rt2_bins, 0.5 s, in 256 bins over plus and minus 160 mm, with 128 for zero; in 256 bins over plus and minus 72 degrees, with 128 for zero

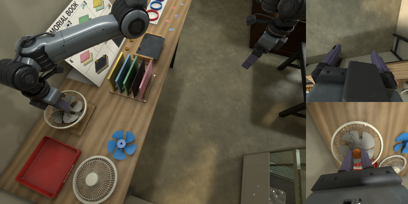R -53 -669 958, 0 0 -100, 92 39 0, 26. L 390 -35 1019, 0 0 -100, 0 -100 0, 94. Base. Camera 350 -611 1490, -26 32 -91, 76 65 1

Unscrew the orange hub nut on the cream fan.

0 128 128 128 128 128 228 255 128 128 128 128 128 128 0 128 128 128
